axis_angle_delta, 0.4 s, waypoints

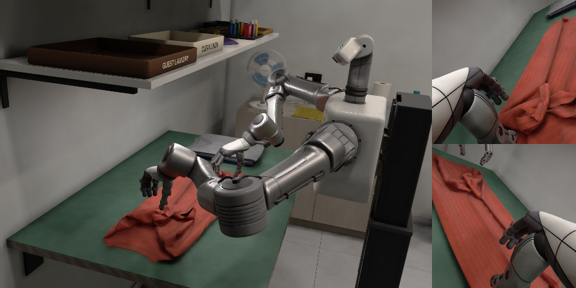R 471 -77 75, 11 6 -99, 83 55 12, 56, tips 13 15 134, 25 87 135, 6 87 135, -11 88 132. L 571 285 107, 14 -7 -99, -81 56 -16, 57, tips 13 -15 134, 25 -87 136, 7 -87 135, -11 -88 131. Base. Camera -5 1339 720, 33 -88 -33, -93 -37 6

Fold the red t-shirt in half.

right position: -3.5 15.6 -1.4; rotation: -0.13 0.13 0.98 18.5; gripper: 5.4; thumb: 0.0 0.1 0.0; index: 0.0 -0.1 0.0; middle: 0.0 -0.1 0.0; ring: 0.0 -0.1 0.0
left position: 3.4 3.9 -1.8; rotation: 0.15 0.12 -0.98 18.3; gripper: 5.5; thumb: 0.0 -0.1 0.0; index: 0.0 0.0 0.0; middle: 0.0 0.1 0.0; ring: 0.0 0.1 0.0
base: 0.0 0.0 0.0
